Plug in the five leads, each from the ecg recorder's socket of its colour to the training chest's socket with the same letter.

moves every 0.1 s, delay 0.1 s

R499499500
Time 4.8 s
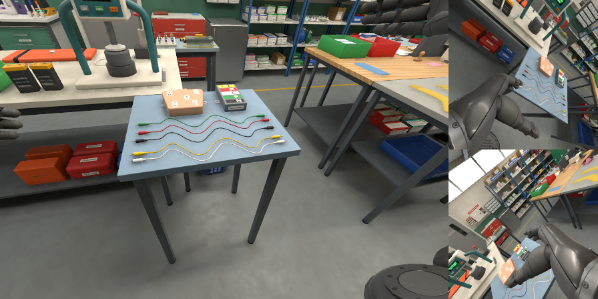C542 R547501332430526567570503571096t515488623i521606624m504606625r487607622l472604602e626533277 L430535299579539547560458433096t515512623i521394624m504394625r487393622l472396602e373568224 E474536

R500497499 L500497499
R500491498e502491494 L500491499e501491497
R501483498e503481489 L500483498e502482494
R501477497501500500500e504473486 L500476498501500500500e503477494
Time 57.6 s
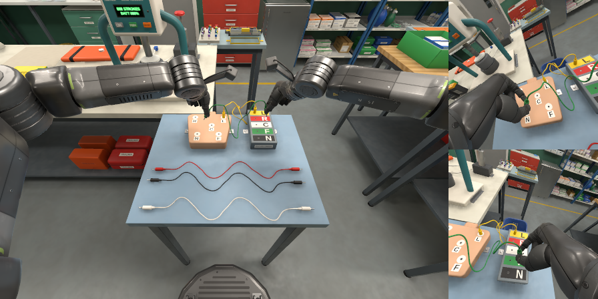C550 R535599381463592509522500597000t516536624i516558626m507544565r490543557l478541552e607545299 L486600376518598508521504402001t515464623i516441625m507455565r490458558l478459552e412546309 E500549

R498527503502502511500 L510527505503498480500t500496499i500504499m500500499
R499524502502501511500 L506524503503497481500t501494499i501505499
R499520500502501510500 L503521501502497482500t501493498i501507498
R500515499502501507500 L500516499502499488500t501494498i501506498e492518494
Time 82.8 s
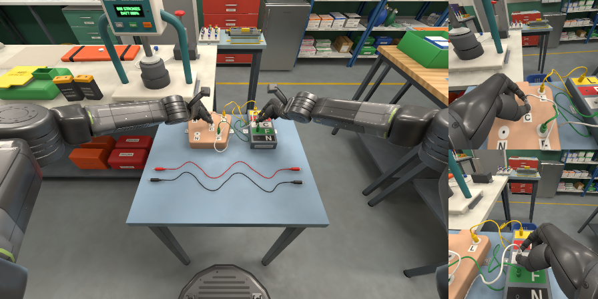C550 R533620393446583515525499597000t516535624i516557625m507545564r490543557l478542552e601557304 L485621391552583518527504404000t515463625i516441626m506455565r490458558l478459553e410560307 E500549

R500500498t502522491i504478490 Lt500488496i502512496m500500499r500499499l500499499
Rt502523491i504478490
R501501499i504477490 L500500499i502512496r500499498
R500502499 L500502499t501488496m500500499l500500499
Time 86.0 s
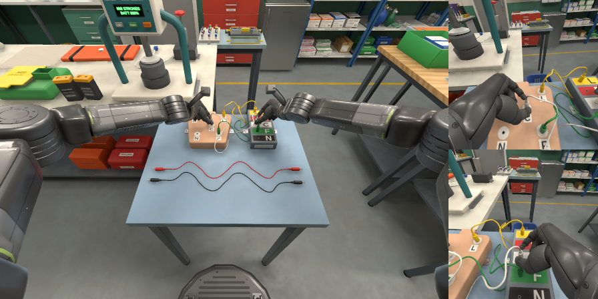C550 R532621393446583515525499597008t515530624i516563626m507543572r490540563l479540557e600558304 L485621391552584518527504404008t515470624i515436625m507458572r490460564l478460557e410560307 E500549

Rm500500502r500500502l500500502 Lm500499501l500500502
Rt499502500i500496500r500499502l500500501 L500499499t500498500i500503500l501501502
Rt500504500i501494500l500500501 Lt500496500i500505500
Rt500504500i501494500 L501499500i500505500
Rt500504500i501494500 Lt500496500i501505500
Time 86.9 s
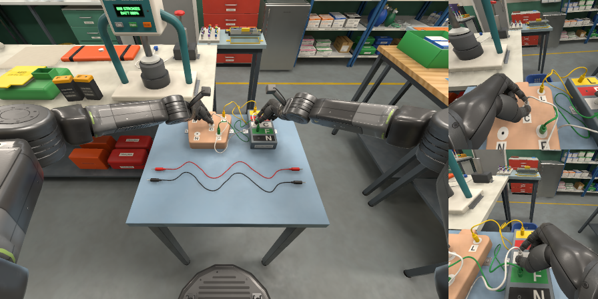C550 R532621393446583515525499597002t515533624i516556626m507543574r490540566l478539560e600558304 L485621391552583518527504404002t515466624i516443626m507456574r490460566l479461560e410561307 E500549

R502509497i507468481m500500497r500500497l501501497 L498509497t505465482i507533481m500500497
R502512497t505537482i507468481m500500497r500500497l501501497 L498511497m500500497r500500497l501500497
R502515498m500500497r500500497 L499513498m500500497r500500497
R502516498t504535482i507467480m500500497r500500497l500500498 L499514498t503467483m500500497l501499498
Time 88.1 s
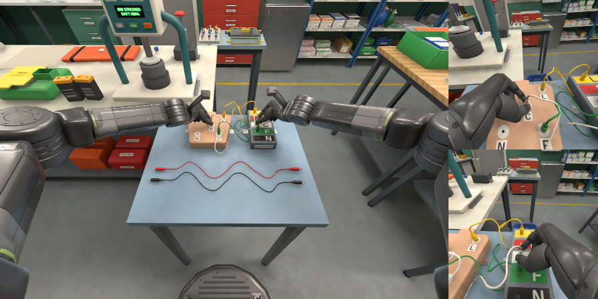C550 R532622393446582515525499597000t517535624i516555625m507544564r490541557l478541552e600559304 L485623392552583518527504404000t516463623i516444625m507456564r491459557l479460551e411562308 E500549

R500501498
Lr500499499l500499500
Ri507466479r500502499
hold
R500500499t504536481i507465478
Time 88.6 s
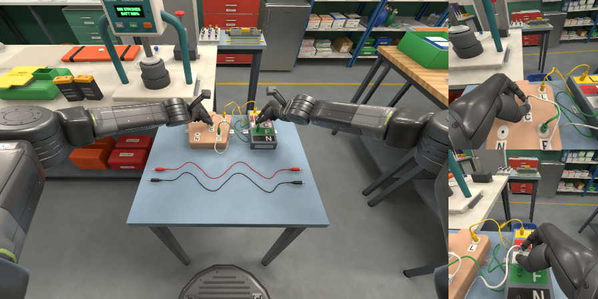C550 R532622393446583515525499597000t516535624i517555625m507545563r490543556l478542551e601559304 L485623391552584518527504404000t516463623i516444625m507455563r490458556l478458551e411561308 E500549

R499499499
hold
hold
R500499499
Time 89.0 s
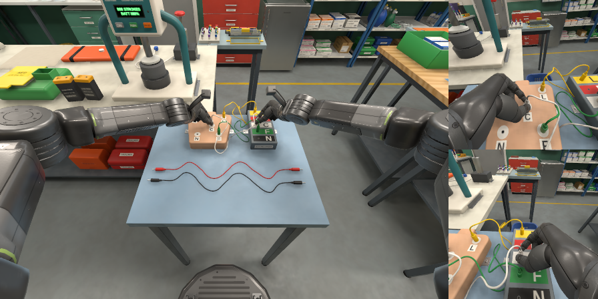C550 R532622393446583515525499597000t516535624i517555625m507545563r490543555l478542551e600558304 L485623391552584518527504404000t516463623i516444625m507455563r490458556l478458551e411561307 E500549

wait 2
R500500499
R500502498
R501506498
R502509497
R502513497
R502516497
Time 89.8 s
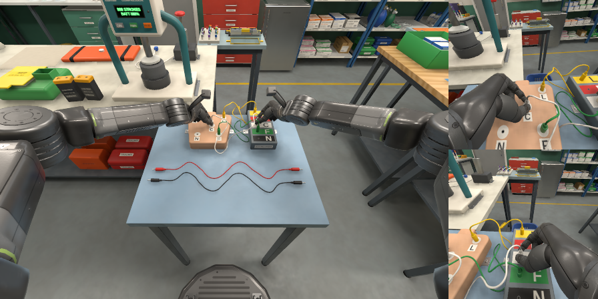C550 R532622393445582516525498597000t517535624i517555625m507545563r490543555l478542551e601560304 L485623392552584518527504404000t516463623i516444625m507455563r490458556l478458551e411562308 E500549

R502516496
R501515496
hold
R501511497
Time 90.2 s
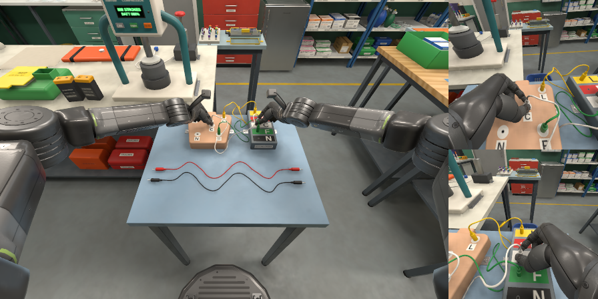C550 R532624394445582516525498597000t518536624i517555625m507545563r490543555l478542551e601560304 L485623392552584518527504404000t516463623i516444625m507455563r490458556l478458551e411562308 E500549

R500507498
R499502498
R499500499
R499498499
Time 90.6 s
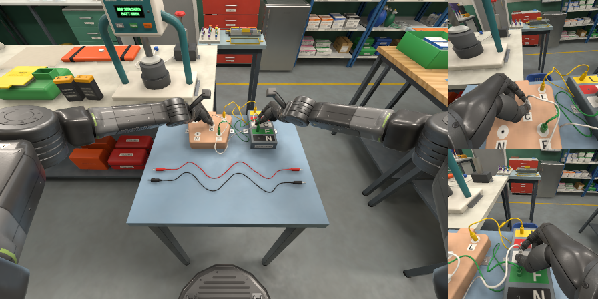C550 R532623393446583515525499597000t517535624i517555625m507545563r490543555l478542551e600560304 L485623392552584518527504404000t515463623i516444625m507455563r490458556l478458551e411561308 E500549

R499498499
hold
hold
Rt501519493i503481492 Lt501483493i504519492
Rt501500500i500499500 Lt501500500i500501500
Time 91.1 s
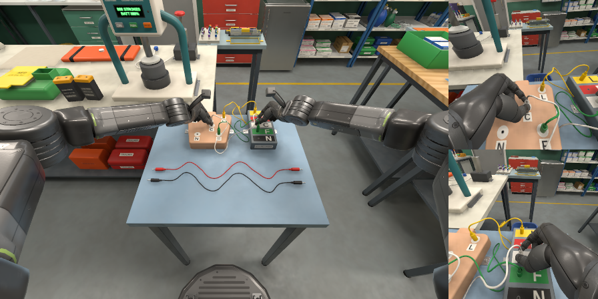C550 R532623393446583515525499597000t517535624i517555625m507545563r490543555l478542551e600559304 L485623391552584518527504404000t515463623i516444625m507455563r490458556l478458551e411561307 E500549

Rt500499500i500501500 Lt500501500i497500500
Rt500499500i500501500 Lt501503500i492498499
Rt500499499i500501499 Lt502502500i498499499
Rt500498499i500502499 Lt502502500i499498499
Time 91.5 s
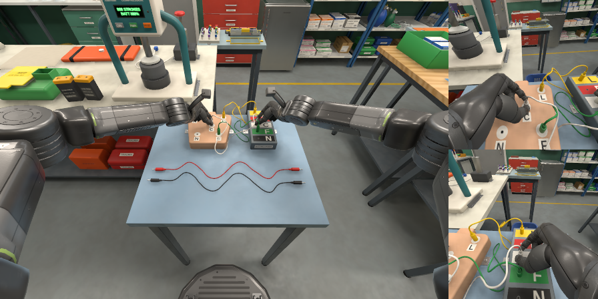C550 R532623393446583515525499597003t517533624i516557626m507545563r490543555l478542551e600559304 L485623391552583518527504404002t513465623i517441626m507455563r490458556l478458551e411561308 E500549

Rt499494500i499508500m500500502r500498504l500499503 Lt501506501i498494500m500501504r500500503l501502502
Ri499508500m500499507 Lr500501504l501503503
Rt499497501m500500505r500498507l501498506 Li499496500m499501508r500503504l500502505
Rt499499501i499502500m500500503r500500504l501499503 Li500499500m499500505r500501505
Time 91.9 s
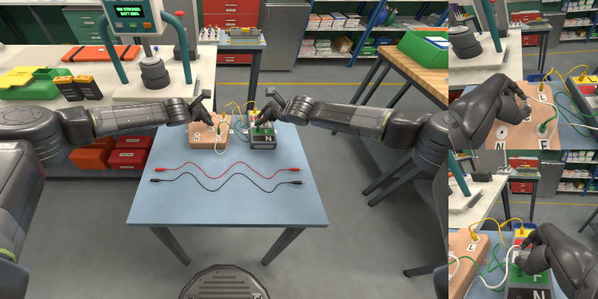C550 R532623393446583515525499597010t516529624i516563625m507544566r490542558l478541553e600559304 L485623391552583518527504404009t515470624i515436625m507456566r490458559l479460553e411561307 E500549

R501496498m499499504r500500504e500495501 L498495499m500499504r500501505l500500503
R504490497t499499500m499499505r500500502l500500502 L496490498m500500502r500500504
R508480496500500498500t499500500m499500505r500500502 L491481495500500502500m500500502l501500502
R513469493500499495500m500500502r500500502 L486470492499501505500m500500502r500500502
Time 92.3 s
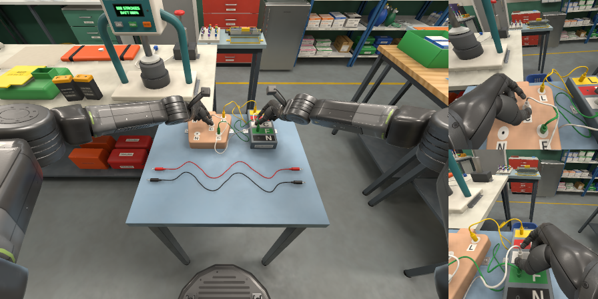C550 R533620392446583515525499597012t515528624i515566625m506543572r490541564l478540557e602555303 L484620391552584518527504404011t515472624i515434625m506456572r490460565l478461557e408558307 E500549

R514465488499499490500m500500501l500500502 L483465488498501510500m500500502r500500501l500500502e490467496
R513466483497498485500m500500501r500499501 L482467484498502515500m500500502
R510472479497497481500r500499501 L483473480497502518500l500500501
R509479476497497480500l501500501 L482481476496502520500
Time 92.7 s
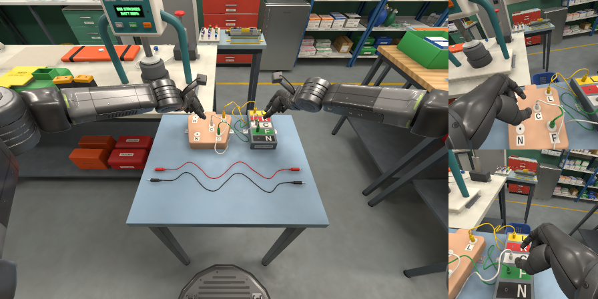C550 R539609389457590513523497597011t515528624i515566625m506543574r490541565l478539559e605547301 L478608387541590516525506403011t515472624i515434625m507456574r490460566l478461559e405549305 E500549

R508485475497498481500 L483486474497502519500
R509489473496498481500 L482490474497502519500e498477495
R509493472496497480500 L482493473497502519500
R508497473497497480500 L482496473496503520500
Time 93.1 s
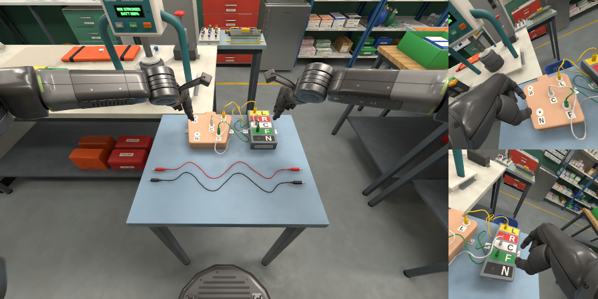C550 R545602377488599508518495598011t515528624i515566625m506543574r490540566l479539560e606535299 L468602375511599510520508402011t515472624i515434625m506456574r490460566l478461559e403536303 E500549

R508501473497497481500 L482501474496502520500
R508503473497497481500e492487502 L483504474497502519500
R509508473497497480500e489487504 L483509473497502519500
R509513473497498480500 L482513474497502519500
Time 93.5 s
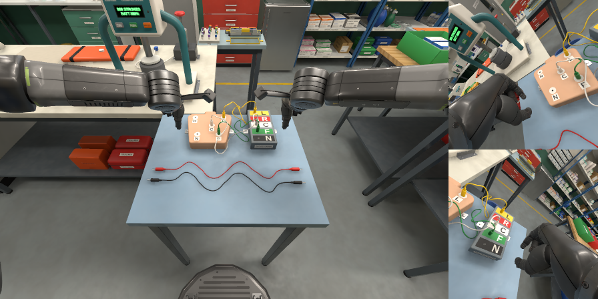C550 R550603366516599505512493599011t515528624i515566625m506543574r490540566l479539560e603530299 L460603364483598505515508401011t515472624i515434625m506456574r490460566l478461559e404532302 E500549

R509518473497498480500 L482518473497502519500e512496505
R509522473497498481500 L482522474497502519500
R509526473496497481500e485512513 L483525474496502520500
R508527475496497481500e484522515 L485527476497502519500
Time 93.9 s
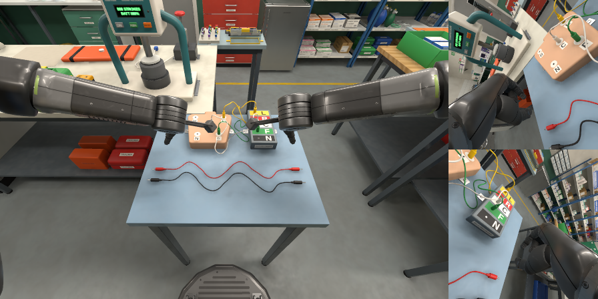C550 R555610356540591502508494599011t515528624i515566625m506543574r490540566l479539560e598529302 L452610354459591502510507401011t515472624i515434625m506456574r490460566l478461559e408531304 E500549

R506527479497498481500e480521517 L487527479497502519500e516523512
R505526483497498481500 L490526483497502519500e517529513
R503524487497497480500 L493524488497502519500e523523513
R501521491497497480500 L496521492497502519500e530518513
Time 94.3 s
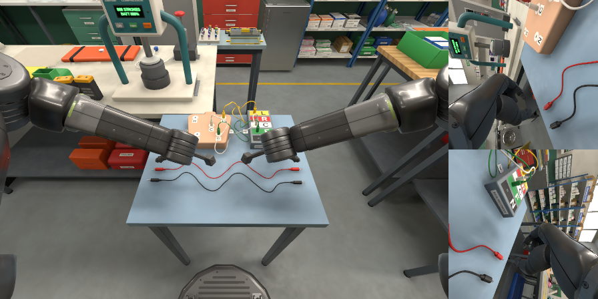C550 R559621347564577500503497600011t515528624i515566625m506543574r490540566l479539560e590538309 L445621345435576499506504400011t515472624i515434625m506456574r490460566l478461559e414539309 E500549

R500515494498498483500 L499516495497502517500
R499508497499499487500 L501508498498501513500
R499505498499499492500 L501505498499501508500
hold
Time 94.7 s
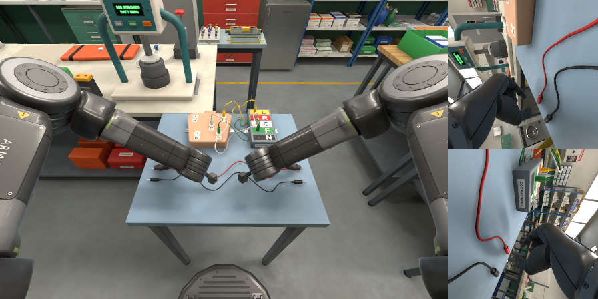C550 R560627344582557501499499600011t515528624i515566625m506543574r490540566l479539560e576544314 L444627343418557498502500400011t515472624i515434625m506456574r490460566l478461559e427545313 E500549

L500500499500500501500
R500499499500500500500
L500499499
R500503500 L500503499
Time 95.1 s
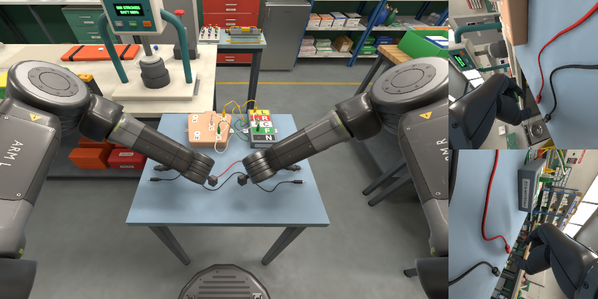C550 R560627345583556501499500600011t515528624i515566625m506543574r490540566l479539560e576544314 L444628343417556498502500400011t515472624i515434625m506456574r490460566l478461559e427546314 E500549

R500510500 L500509500
R500515501 L500515501
R501516501 L500516501
R501514500 L500514500500501500500
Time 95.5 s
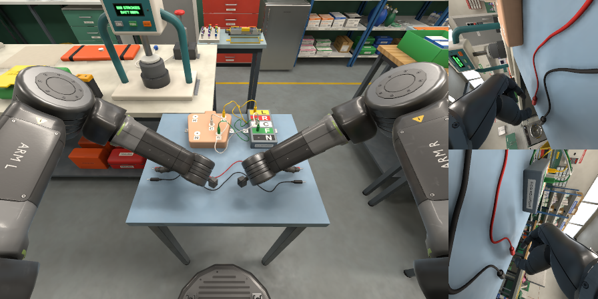C550 R560632345583556501499500600011t515528624i515566625m506543574r490540566l479539560e575548315 L444632343417556498502500400011t515472624i515434625m506456574r490460566l478461559e428550314 E500549

R500509499 L500509499
R500504498499500500500 L500504498
R500501499 L500501499
R500500499500500500500t501500500i500499500
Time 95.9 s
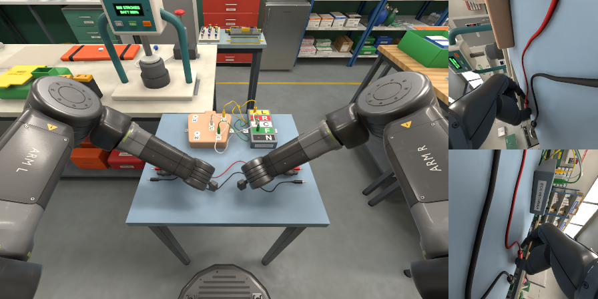C550 R560635345583556501499500600012t514528624i515566625m506543574r490540566l479539560e574550315 L444636343417556499501500400011t515471624i515434625m506456574r490460566l478461559e429552314 E500549

hold
hold
Rt501505500i501495500 Lt501496500i501505500
hold
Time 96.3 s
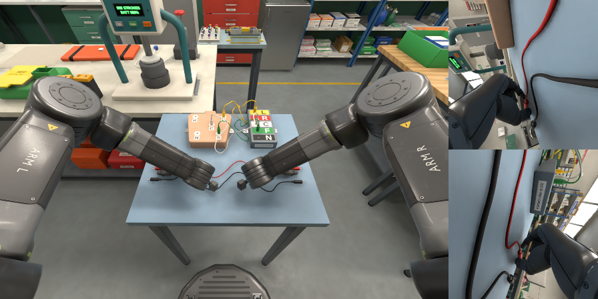C550 R560635345583556501499500600011t514528624i515566625m506543574r490540566l479539560e574550315 L444636344417556499501500400011t514472624i515435625m506456574r490460566l478461559e429552314 E500549

Rt501505500i501494500 Lt501496500
Rt501505500i501493500 Lt501496500i501506500
Rt500505500i501492500 Li501506500
Rt500505500i501491499 Lt500496500i501507499
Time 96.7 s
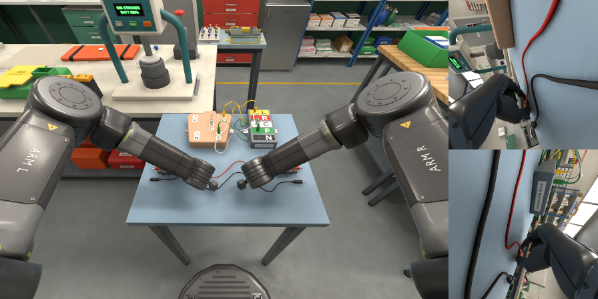C550 R560635346583556501499500600004t515534625i515563627m506543574r490540566l479539560e574550315 L444636344417556499501500400005t515467624i515438626m506456574r490460566l478461559e429552314 E500549

Rt500505500i501489499 Lt500496500i501509499
Rt500501499i501491498 Lt500496500
Rt501507497i502488496m500500499r500500499l500500499 Lt501498499i501505498
Rt502512495i503484494m500500497r500500497l500500497 Lt501492497i502510496m500500498r500500498l501500499
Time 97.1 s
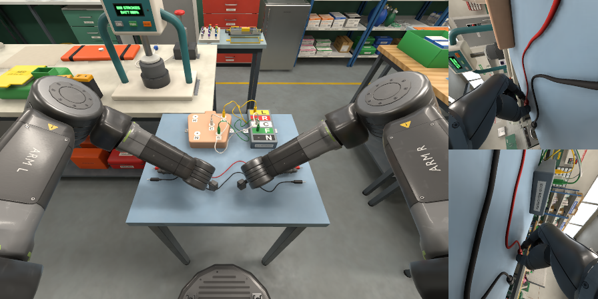C550 R560635346583555501499499600000t515536625i515559627m506543574r490540566l479539560e574550315 L444636344417556499501501400001t515465625i516442627m506456574r490460566l478461559e429552314 E500549

Rt502516494i503482493 Lt502487495i503515494m500500497r500500497l501500497
Rm500500497r500500497l501500497 Lt502486495i503516494m500500497
R500499498t501514495m500500497r500500497l501501498 L500498498t501487496m500500497r500500497l501500497
R500494498m500500497l501501498 L500493498499500499500m500500497r500500497l501500497e500491500
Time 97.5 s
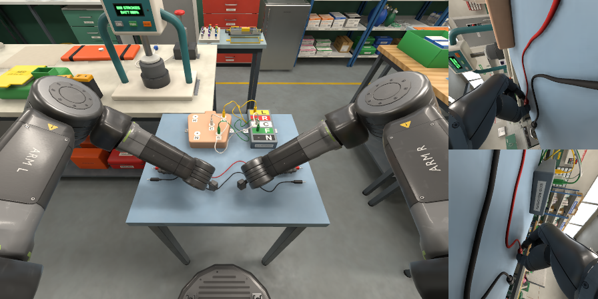C550 R560635345583556501499500600000t515537624i516558626m506543571r490540562l479540556e574550315 L444636344417556499501500400000t515463624i516442626m507456571r490460563l479461556e429552314 E500549

R500483499500500504500t501513496m500500497r500500497l500500498 L500483500500499496500m500500497
R500470502500501510500t501509497i502487495m500500497l500500498 L500470502500499490500t501491497i501511496m500500497r500500497l500500498
R498460506500501515500t501506498i502491497m500500497r500501497l500500498 L501460506501499485500t501495499i501507498m500500497l500499498
R496454511501501518500t501507498m500500497l500501498 L502453510501499482500t501494498i501507498m500500497r500499498
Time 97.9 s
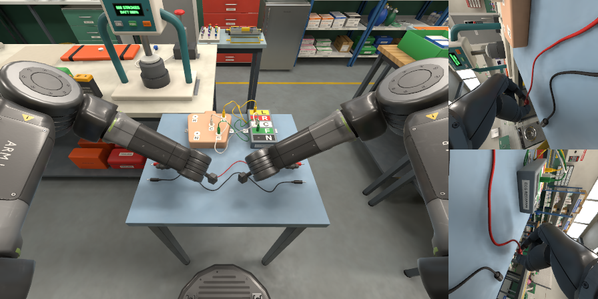C550 R559625346575566500500500600000t515536624i516557626m506544567r490540559l479540554e582540312 L445625345425566499502500400000t515465624i516443626m507456567r490460559l479461553e421542311 E500549

R494451516501501519500i501492498m500501498 L504451516501499481500l500499499e466466482
R492451521501501520500t501509498r500502499 L506451522501499481500r499498499l500499499e472470482
R490455527501501520500 L509455528501499481500l500499500e477479484
R488461531501501519500 L511461532501499481500e481488487
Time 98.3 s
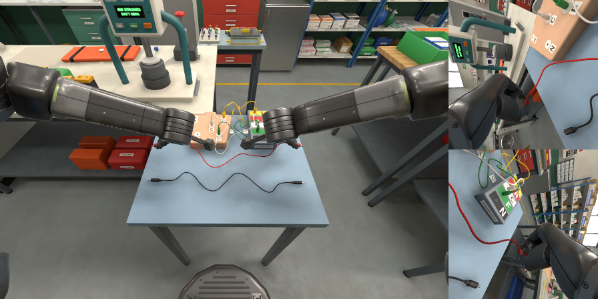C550 R555606356554584500501499600000t515536625i516558627m506545565r490542557l479541552e594529304 L448607355446584499504501400001t515465624i516443626m507456565r490459558l479459552e408531304 E500549

R486467533502501519500 L511467535501500481500e487494491
R486472535502501519500 L511472536501500481500e492499495
R486478535501501519500 L512478536501499481500t501493498e496504499
R487484535501501519500 L512485536502499481500t501491498i501509497m500499499r500499499e499508502
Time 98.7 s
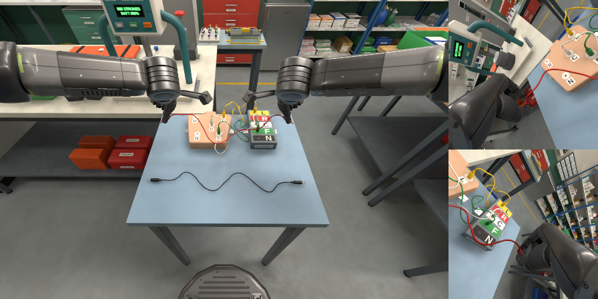C550 R548595370529596500503499600000t515536625i516558627m506545565r490542557l479541552e597528302 L454595370472596499505501400001t515465624i516443626m507456565r490458558l478459553e405530302 E500549

R487491535502501519500t501509497i502490497 L511492536502499481500t501490497i501511496m500499498l500500499e501511504
R486499534502501519500t501511496i502488496m500500499 L511499536501499481500t501488497i502512496r500499498
R486506534502501519500t501512496i502487496r499500499l500501499 L512505535501499481500t501487496i502513495l500499499
R487512534502501520500t501513496i502485495m500500498 L512511535502499480500t502486495i503514495m500500499
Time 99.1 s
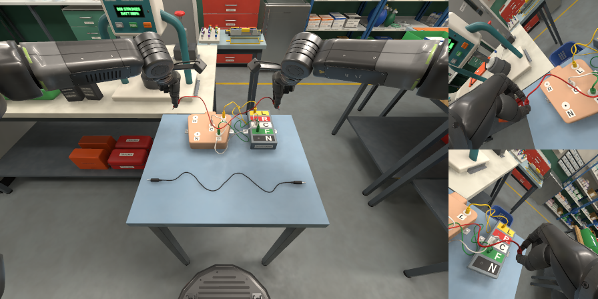C550 R541594386501600501505499600000t515537624i516558626m506545564r490542557l478541552e596534305 L460594386499600501507501400000t515464624i516443626m507455564r490457556l478459552e406536304 E500549

R488518531502501520500t501515495i503484494 L511518533502499480500
R489523527502501519500r500501499 L509524528502499481500
R491527522502501519500i503484494 L507527523502499481500i501515494
R493529517501501519500 L506529517501500481500e505532504
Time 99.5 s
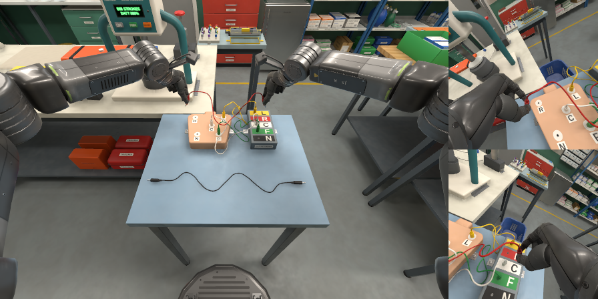C550 R535602397476597502506499600000t515536624i517557626m506545563r490543556l478542551e593543307 L464602398524597503509501400000t515464624i517443626m507455563r490457556l478458551e408545307 E500549

R496528511501501519500 L504528512501500481500e502530500
R499525507502501519500 L502525507502499481500
R501519503502501515500 L500519503502499485500
R501516500501501509500t501511496i501489496 L499515500501499491500t501490497i502510497
